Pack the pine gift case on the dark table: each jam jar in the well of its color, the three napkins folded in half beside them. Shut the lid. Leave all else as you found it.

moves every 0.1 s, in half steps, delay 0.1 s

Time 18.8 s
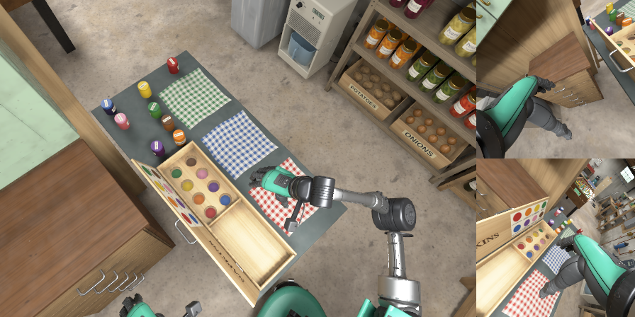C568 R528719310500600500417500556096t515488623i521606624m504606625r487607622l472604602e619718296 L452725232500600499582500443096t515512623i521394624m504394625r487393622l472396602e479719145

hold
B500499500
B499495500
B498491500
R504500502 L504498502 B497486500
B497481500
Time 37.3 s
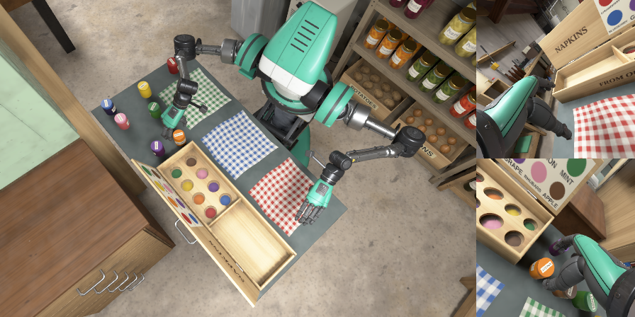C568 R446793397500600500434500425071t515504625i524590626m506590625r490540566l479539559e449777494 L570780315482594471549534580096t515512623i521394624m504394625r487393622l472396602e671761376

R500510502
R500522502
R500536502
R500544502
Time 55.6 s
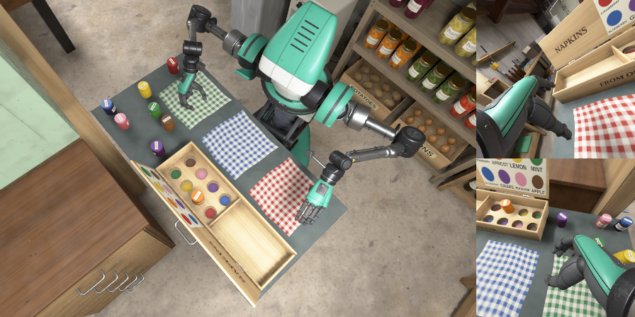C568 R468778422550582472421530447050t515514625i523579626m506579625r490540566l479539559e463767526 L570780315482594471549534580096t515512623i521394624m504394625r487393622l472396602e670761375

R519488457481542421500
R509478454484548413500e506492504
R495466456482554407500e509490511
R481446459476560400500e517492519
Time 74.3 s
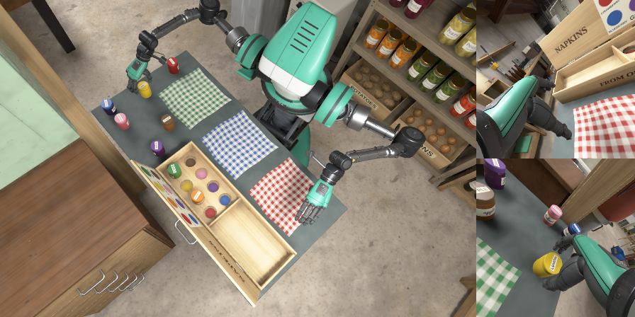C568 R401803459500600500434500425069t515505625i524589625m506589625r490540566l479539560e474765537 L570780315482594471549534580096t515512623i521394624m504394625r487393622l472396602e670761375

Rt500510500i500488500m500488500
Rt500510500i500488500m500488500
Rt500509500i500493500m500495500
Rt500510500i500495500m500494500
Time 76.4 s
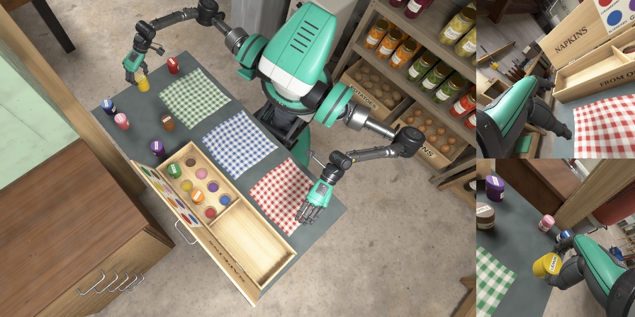C568 R401787459500600500434500425041t515516624i524573625m506571625r490541556l478541551e471766535 L570780315482594471549534580096t515512623i521394624m504394625r487393622l472396602e670761375

R537470420500486500500t502521496
R542488409500484500500i498488497
R544496407500482500500
R546498407500482500500
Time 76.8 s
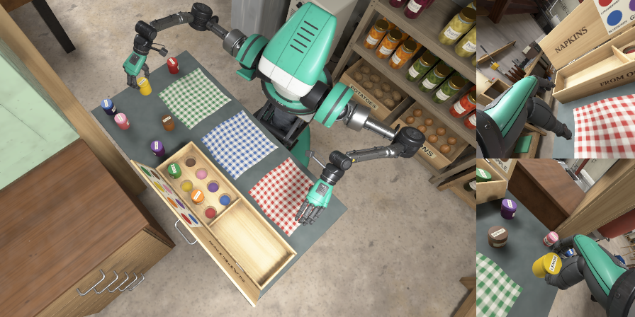C568 R408779444500600500441500419041t515517624i525574626m506571626r490543556l478542551e464766527 L570780315482594471549534580096t515512623i521394624m504394625r487393622l472396602e670761375

R546498409500482500500
R546498407500482500500
R544498407500484500500
R544498407500484500500e468502436
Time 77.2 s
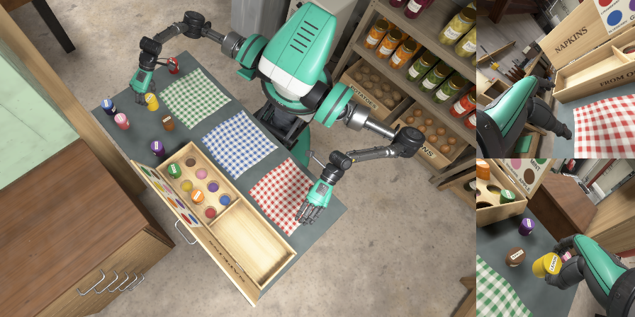C568 R416779427500600500451500413041t515516624i524573625m506571626r490543556l478542551e456768516 L570780315482594471549534580096t515512623i521394624m504394625r487393622l472396602e670761375

R544498407498482500500
R546498407498482500500
R546500409500482500500
R544498409500484500500
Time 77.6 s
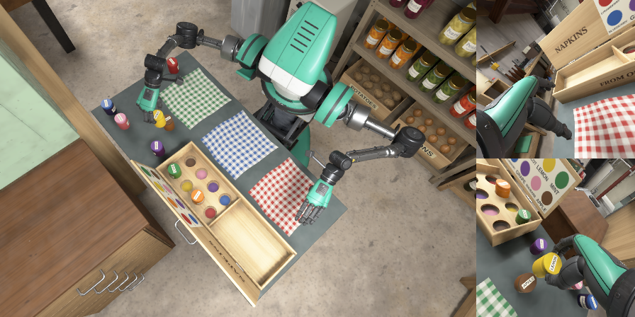C568 R427779405500600500464500407041t515516624i524573625m506571626r490543556l478542551e450769501 L570780315482594471549534580096t515512623i521394624m504394625r487393622l472396602e670761375

R546498407500484500500
R546498407500482500500
R546498409498482500500e499492422
R544498409498484500500
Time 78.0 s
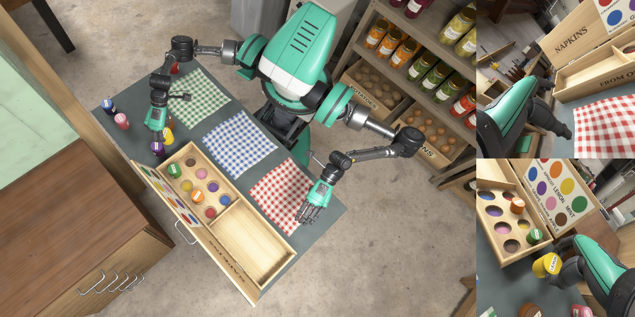C568 R437779385500600501476501403041t515516624i524573625m506571626r490543556l478542551e447769482 L570780315482594471549534580096t515512623i521394624m504394625r487393622l472396602e670761375

R544496409498484502500
R546500409500482502500
R546498407500482500500
R546498407498484500500
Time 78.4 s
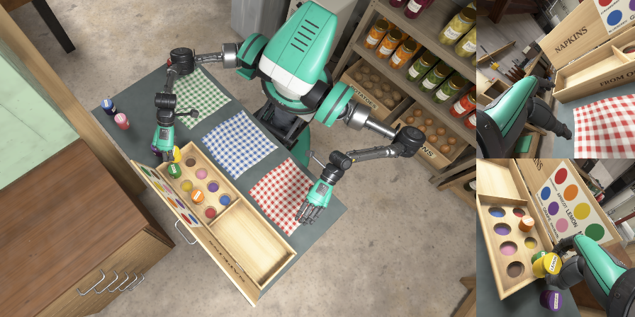C568 R446779365500600501488501401041t515516624i524573625m506571626r490543556l478542551e449767464 L570780315482594471549534580096t515512623i521394624m504394625r487393622l472396602e670761375

R542508415498484502500
R537528426498486502500
R526546446498490500500e516510463
R512558475
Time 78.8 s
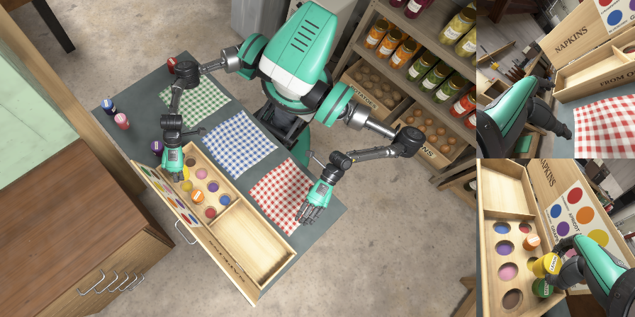C568 R454781349500600501499501400041t515516624i524573625m506571626r490543556l478542551e456767447 L570780315482594471549534580096t515512623i521394624m504394625r487393622l472396602e670761375

R500552496
R498536502
R500518502
R502506502
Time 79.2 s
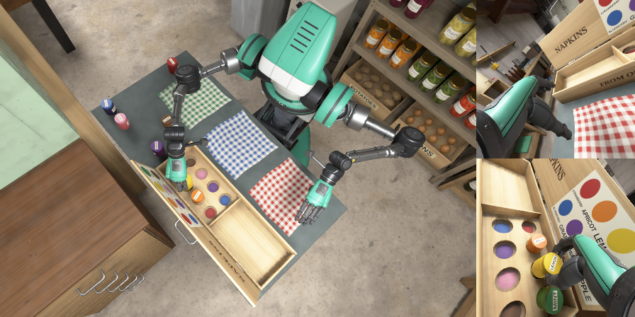C568 R457792343500600500502500400041t515516624i524573625m506571626r490543556l478542551e456771447 L570780315482594471549534580096t515512623i521394624m504394625r487393622l472396602e670761375

hold
hold
hold
R500500500
R498504500
